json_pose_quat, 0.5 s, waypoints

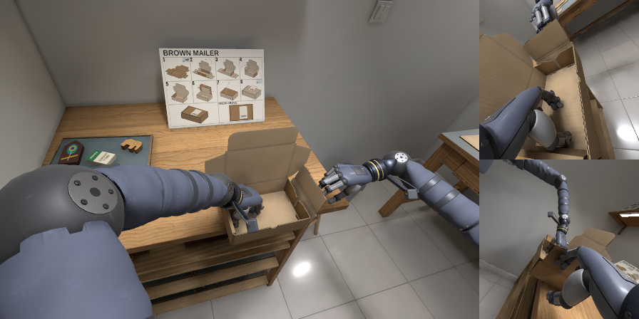R 536 -203 909, 1 55 -83, 9 83 55, 52, tips 15 13 125, 24 81 125, 6 79 125, -10 41 66, -21 39 60. L 558 32 847, 0 1 -100, -39 92 1, 51, tips 15 -13 124, 24 -77 125, 6 -81 125, -9 -40 66, -22 -39 60. Base. Camera 236 213 1437, 66 -28 -70, -28 -95 11
{"right": {"position": [0.536, -0.203, 0.909], "rotation": [0.006, -0.044, -0.957, -0.287], "gripper": 0.052, "thumb": [0.015, 0.013, 0.125], "index": [0.024, 0.081, 0.125], "middle": [0.006, 0.079, 0.125], "ring": [-0.010, 0.041, 0.066], "little": [-0.021, 0.039, 0.060]}, "left": {"position": [0.558, 0.032, 0.847], "rotation": [0.002, -0.201, 0.980, 0.004], "gripper": 0.051, "thumb": [0.015, -0.013, 0.124], "index": [0.024, -0.077, 0.125], "middle": [0.006, -0.081, 0.125], "ring": [-0.009, -0.040, 0.066], "little": [-0.022, -0.039, 0.060]}, "base": [0.000, 0.000, 0.000]}

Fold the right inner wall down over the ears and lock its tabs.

{"right": {"position": [0.540, -0.149, 0.918], "rotation": [0.000, 0.000, -0.931, -0.366], "thumb": [0.015, 0.014, 0.124], "middle": [0.007, 0.081, 0.125]}, "left": {"position": [0.556, 0.034, 0.839], "rotation": [-0.004, -0.199, 0.980, 0.012], "gripper": 0.055, "thumb": [0.016, -0.013, 0.124], "index": [0.024, -0.081, 0.125], "middle": [0.007, -0.086, 0.128], "ring": [-0.010, -0.040, 0.066], "little": [-0.021, -0.040, 0.059]}}
